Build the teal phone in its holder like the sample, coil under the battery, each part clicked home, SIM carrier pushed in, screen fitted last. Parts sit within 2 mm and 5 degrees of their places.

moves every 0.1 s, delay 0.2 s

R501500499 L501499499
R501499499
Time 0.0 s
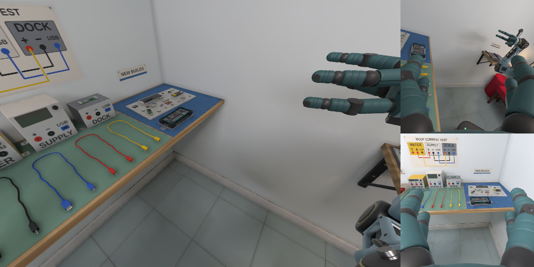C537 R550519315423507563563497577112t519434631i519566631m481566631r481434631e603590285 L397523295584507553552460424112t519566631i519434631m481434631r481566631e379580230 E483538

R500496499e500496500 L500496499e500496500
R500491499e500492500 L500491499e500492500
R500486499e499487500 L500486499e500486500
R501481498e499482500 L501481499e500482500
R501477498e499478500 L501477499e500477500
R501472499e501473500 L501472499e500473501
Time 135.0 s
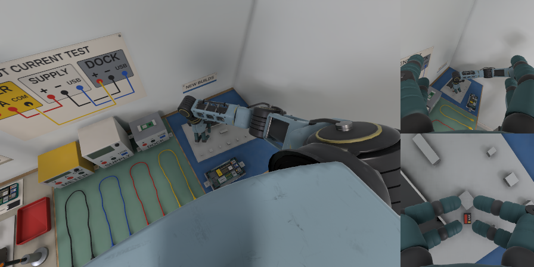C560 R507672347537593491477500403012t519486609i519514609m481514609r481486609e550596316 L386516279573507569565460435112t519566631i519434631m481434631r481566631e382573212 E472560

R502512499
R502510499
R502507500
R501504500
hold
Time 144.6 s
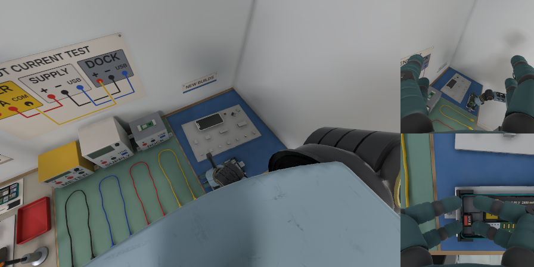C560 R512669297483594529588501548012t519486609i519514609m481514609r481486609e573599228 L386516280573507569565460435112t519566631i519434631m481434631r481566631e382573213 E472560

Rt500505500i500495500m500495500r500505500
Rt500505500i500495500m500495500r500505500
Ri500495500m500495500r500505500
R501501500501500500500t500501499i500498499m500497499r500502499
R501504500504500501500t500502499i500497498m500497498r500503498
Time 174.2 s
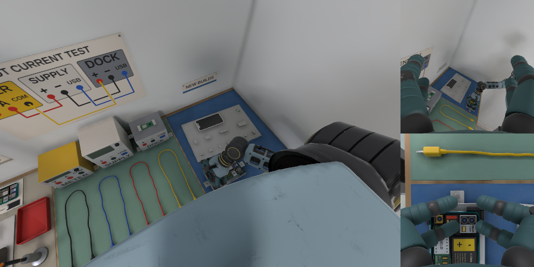C560 R508670294458588477452500588020t519482609i519518610m481518609r481482609e593601267 L386516280573507569565460435112t519566631i519434631m481434631r481566631e382573212 E472560

R501493499
R501493499
hold
hold
hold
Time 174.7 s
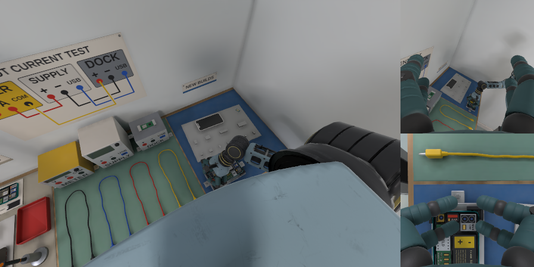C560 R508668294458588477452500588020t519482609i519518610m481518609r481482609e593600266 L386516280573507569565460435112t519566631i519434631m481434631r481566631e382573212 E472560

hold
Rt500505500i500494500m500495500r500505500
hold
Rt500505500m500495500r500505500
Rt500505500i500494500m500495500r500505500
Rt500505500i500494500m500495500r500505500
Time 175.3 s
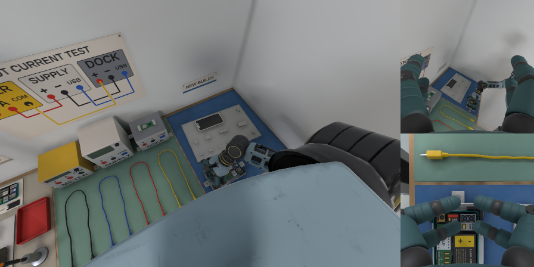C560 R508667294458588477452500587013t519485609i519515610m481515609r481485609e594600267 L386516280573507569565460435112t519566631i519434631m481434631r481566631e382573212 E472560

Rt500505500m500495500r500505500
Rt500505500i500494500m500495500r500505500
Rt500505500m500495500r500505500
R501501500500500501500t500500499i500499499m500499499r500501499
R500504501499500502500t500502498i500496497m500497498r500503498
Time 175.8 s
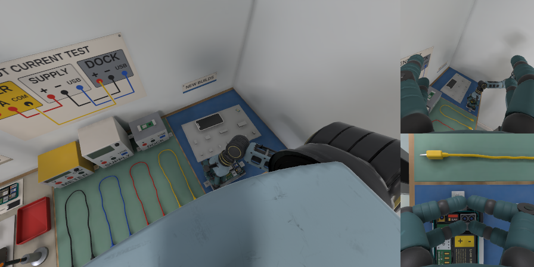C560 R508667294458588477452500588000t519493609i519507610m481508609r481492609e594600267 L386516280573507569565460435112t519566631i519434631m481434631r481566631e382573212 E472560

R500506501t500502498r500503498
R500507500t500503499
R500508499
R500508499
R500509499
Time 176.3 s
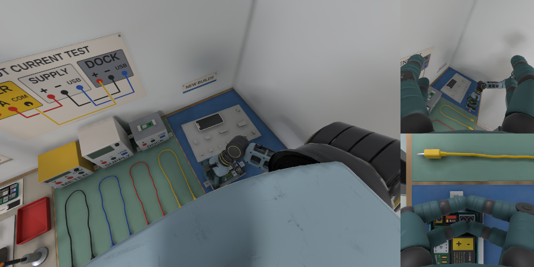C560 R508669295457587476452500588000t519494609i519506609m481507608r481494609e593601267 L386516280573507569565460435112t519566631i519434631m481434631r481566631e382573212 E472560

R500509499t500501499i500497498
R501510499
R500510499i500498498
R501510499
R501509499499500501500r500501502
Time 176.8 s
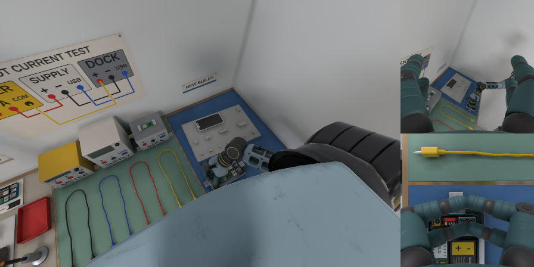C560 R507672295457587477452499588000t519494609i519506609m481507606r481494606e592602267 L386516280573507569565460435112t519566631i519434631m481434631r481566631e382573213 E472560

R502506500t500501499m500499502r500501502
R502501500
R503495500
R503490500
R504484501
R506479501
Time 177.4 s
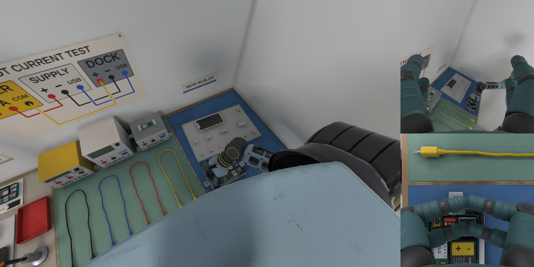C560 R508671295457587477452500588000t519493609i519506609m481507606r481494606e592601267 L386516280573507569565460435112t519566631i519434631m481434631r481566631e382573213 E472560

R506481501i500498498
R504488501
Rt500500499
hold
hold
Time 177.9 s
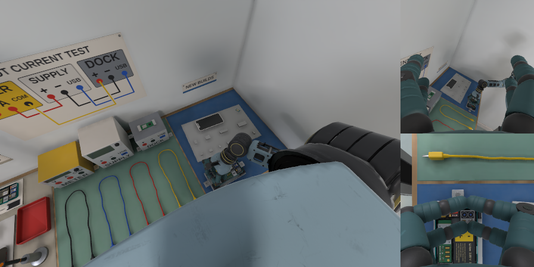C560 R509665295456587476452500588000t519493609i519506609m481507608r481494608e595599267 L386516280573507569565460435112t519566631i519434631m481434631r481566631e382573212 E472560

hold
R505493507502496500500i500499499
R510487516505491499500t500498500i500502500m500501500r500499500
R517482529509484499500t500494500i500507500m500505500r500494500
R522482540511478498500t500491501i500510501m500508501r500492501
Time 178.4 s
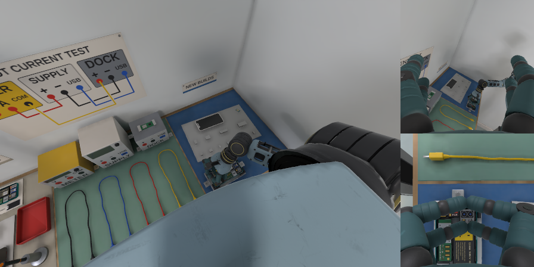C560 R509664296457587476451500587000t519493608i519506609m481507608r481494608e596598268 L386516280573507569565460435112t519566631i519434631m481434631r481566631e382573212 E472560

R528482553514470498500r500493501
R533483561515465497500t500496501
R536484566516461497500t500499500i500502500
R537486568515460496500r500499500e498483542
R538488569514459496500t500501500e493486538
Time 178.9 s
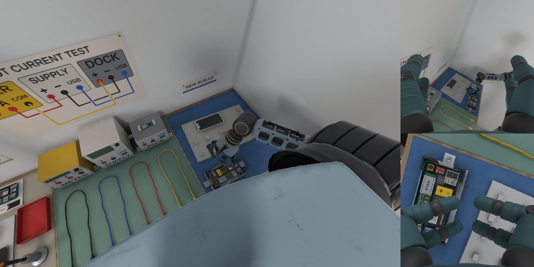C560 R519657313467592478425488565015t519484609i519516610m481514609r481486609e599592282 L386516280572507569565460435112t519566631i519434631m481434631r481566631e382573212 E472560

R538490569513458495500i500499500
R537491569511458495500t500501500
R537492569510457494500
R537494569508457494500
R538495569507456494500
